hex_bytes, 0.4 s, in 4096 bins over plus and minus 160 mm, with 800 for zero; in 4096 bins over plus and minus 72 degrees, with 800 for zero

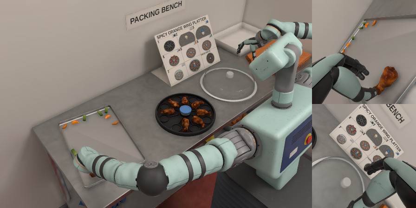R 447 782 1251, 0 100 0, -65 0 76, 81, tips 13 -10 103, 18 89 104, 3 90 105. L -266 961 707, 0 100 2, 34 2 -94, 30, tips 13 -18 105, 18 -61 106, 3 -60 106. Base. Camera 1024, -1 66 75, 100 1 0

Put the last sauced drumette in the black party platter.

7FC7FE8018008008000008008008008008008008008008007F380C8028087FE7F3A1B800800800800800800800800800800800800
